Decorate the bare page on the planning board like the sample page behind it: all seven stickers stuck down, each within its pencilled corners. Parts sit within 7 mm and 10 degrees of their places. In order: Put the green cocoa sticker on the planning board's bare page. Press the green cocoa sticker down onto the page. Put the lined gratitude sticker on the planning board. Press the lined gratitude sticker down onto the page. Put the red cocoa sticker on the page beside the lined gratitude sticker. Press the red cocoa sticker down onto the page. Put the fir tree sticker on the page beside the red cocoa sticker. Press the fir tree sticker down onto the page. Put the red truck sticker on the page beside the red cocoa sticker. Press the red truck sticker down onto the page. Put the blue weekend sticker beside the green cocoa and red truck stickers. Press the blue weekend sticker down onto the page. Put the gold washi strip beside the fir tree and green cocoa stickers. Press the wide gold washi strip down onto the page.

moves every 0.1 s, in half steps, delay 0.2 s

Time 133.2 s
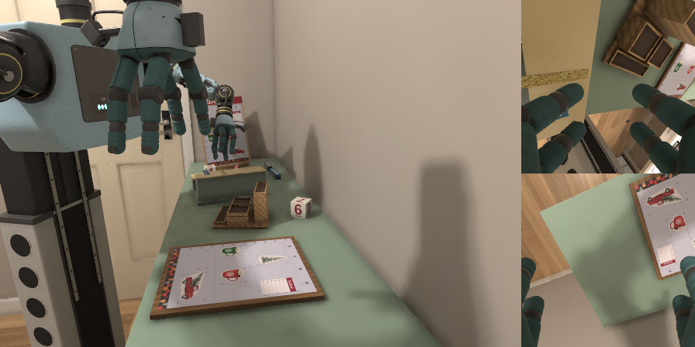C515 R473512344500600500524500597112t519434631i519566631m481566631r481434631e401450318 L463552517500578438540443428038t519527631i519473631m481473631r481527631e397470551

L389548568477522484500e482502491
L412552548481518489500e511498505
L441550529486512493500e522504513
L469538514493508496500e522506513
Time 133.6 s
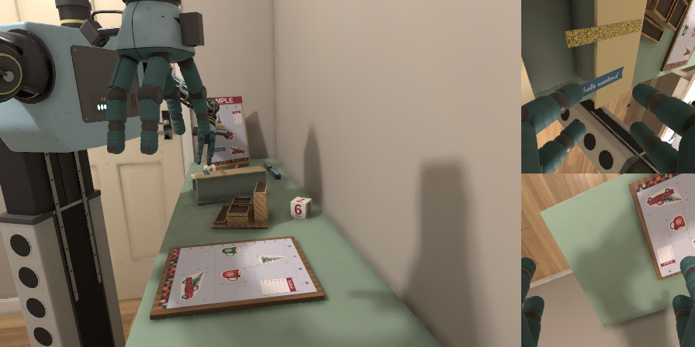C515 R473511344500600500524500597112t519434631i519566631m481566631r481434631e401450318 L446559528500569427525430434038t519527631i519473631m481473631r481527631e391471548

Le510508507
L495506502500502500500
hold
hold
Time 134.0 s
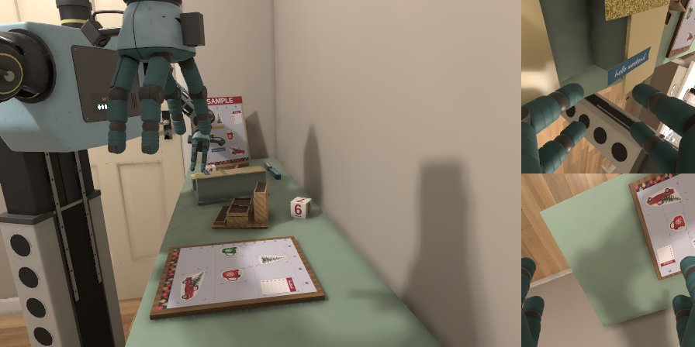C515 R473511345500600500524500597112t519434631i519566631m481566631r481434631e401450318 L442563530498566425522427435038t519527631i519473631m481473631r481527631e394473550

hold
L498500499
hold
L497500496
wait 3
